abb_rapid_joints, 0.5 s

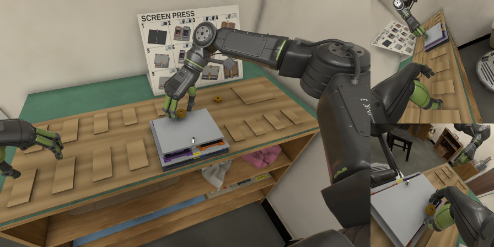R joints 97 37 -99 73 133 -80 -80, 505 -154 78, -1 0 -100, -34 94 0, 44, tips 15 17 124, 24 77 125, 7 77 125, -10 41 66, -21 39 59. L joints 93 69 -85 112 111 -64 -29, 420 222 106, 0 0 -100, -35 93 0, 70, tips 15 -5 125, 24 -89 125, 6 -90 125, -10 -40 66, -22 -39 59. Torso joints 296. Base. Head -19 46. Camera 99 -25 466, 66 -23 -72, -32 -95 0
T_ROB_R: MoveAbsJ [97.3,37.4,-99.0,72.6,133.4,-79.6,-79.6], vmax, fine, tool0;
T_ROB_R: g_MoveTo 44.3;
T_ROB_R: Set_thumb [15.0,17.3,124.3];
T_ROB_R: Set_index [24.2,76.5,125.4];
T_ROB_R: Set_middle [6.6,76.8,125.5];
T_ROB_R: Set_ring [-9.9,40.5,66.0];
T_ROB_R: Set_little [-21.2,39.0,59.4];
T_ROB_L: MoveAbsJ [93.3,69.3,-84.7,112.3,111.3,-64.4,-28.7], vmax, fine, tool0;
T_ROB_L: g_MoveTo 69.7;
T_ROB_L: Set_thumb [15.2,-4.6,124.6];
T_ROB_L: Set_index [23.9,-89.0,125.4];
T_ROB_L: Set_middle [6.5,-89.6,125.0];
T_ROB_L: Set_ring [-9.8,-40.0,65.8];
T_ROB_L: Set_little [-21.5,-39.3,59.3];
Set_torso [296.1];
Set_base [0.0,0.0,0.0];
Set_head [-18.9,45.9];

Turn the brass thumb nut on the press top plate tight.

T_ROB_R: MoveAbsJ [95.7,33.5,-97.7,61.7,133.3,-84.3,-84.5], vmax, fine, tool0;
T_ROB_R: g_MoveTo 43.6;
T_ROB_R: Set_thumb [15.0,17.4,124.3];
T_ROB_R: Set_index [24.0,75.4,125.6];
T_ROB_R: Set_middle [6.6,76.9,125.4];
T_ROB_R: Set_ring [-10.0,40.6,66.2];
T_ROB_R: Set_little [-20.9,38.9,59.3];
T_ROB_L: MoveAbsJ [93.3,69.1,-84.7,112.1,111.3,-64.4,-28.7], vmax, fine, tool0;
T_ROB_L: Set_thumb [15.4,-4.9,124.3];
T_ROB_L: Set_index [23.9,-89.3,125.4];
T_ROB_L: Set_middle [6.5,-89.9,124.9];
T_ROB_L: Set_ring [-9.8,-40.1,65.4];
T_ROB_L: Set_little [-21.4,-39.2,59.3];
Set_base [0.0,-0.1,0.0];
